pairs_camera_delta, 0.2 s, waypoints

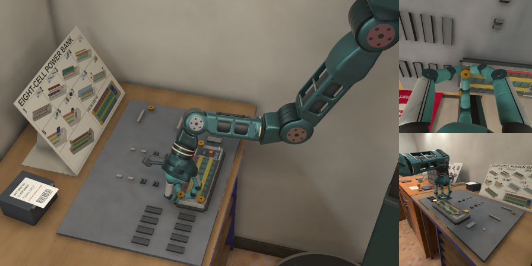R -53 174 1581, 1 72 69, 62 -54 56, 21, tips 0 -19 151, 17 10 152, -16 9 151. Base. Camera 1267, 0 -73 -68

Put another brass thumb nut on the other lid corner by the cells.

position x=-1 y=-1 z=+0 rotation rx=-0.5 ry=-22.4 rz=-21.1 grip=+1 thumb thumb_x=+0 thumb_y=+0 thumb_z=+0 index index_x=-1 index_y=+0 index_z=+0 middle middle_x=-1 middle_y=+0 middle_z=+0 | base forward=+0 left=+0 turn_left=+0.0
